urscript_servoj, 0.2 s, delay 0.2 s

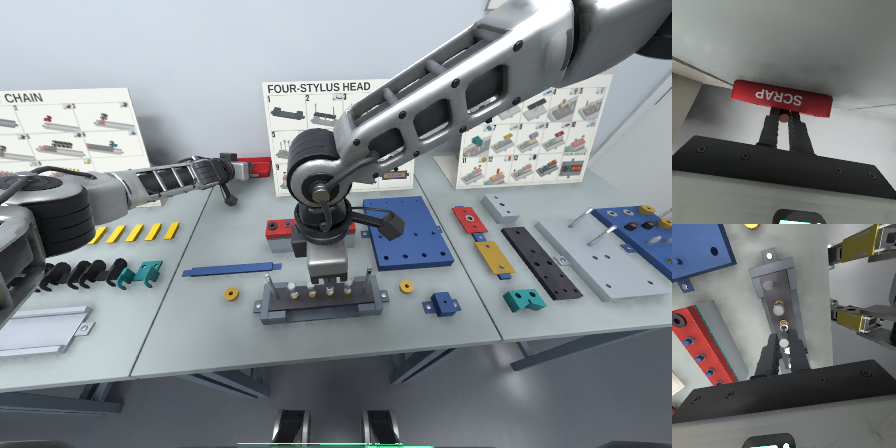R joints 118 6 -117 114 -70 61 1, 310 11 973, 0 -3 -100, -100 -9 1, 14. L joints 75 30 -107 43 35 -4 -114, 745 290 896, 87 -14 -47, 15 99 0, 14. Torso joints 439. Base. Head 0 48. Camera 118 0 1311, 67 0 -74, 0 -100 0
servoj([2.0552, 0.0978, -2.0404, 1.9817, -1.2285, 1.0600, 0.0107]) # right
rq_move(222) # right
servoj([1.3082, 0.5307, -1.8675, 0.7555, 0.6025, -0.0660, -1.9824]) # left
rq_move(222) # left
set_torso([0.439])
set_base([0.000, 0.000, 0.0000])
set_head([0.0006, 0.8372])

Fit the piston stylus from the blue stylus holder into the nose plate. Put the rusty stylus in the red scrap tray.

servoj([2.0203, 0.0635, -2.0992, 1.9751, -1.2792, 0.9994, 0.0363]) # right
rq_move(255) # right
servoj([1.3179, 0.5293, -1.8924, 0.7585, 0.6185, -0.0645, -1.9769]) # left
rq_move(254) # left
set_base([0.000, 0.000, -0.0003])
set_head([0.0024, 0.8363])
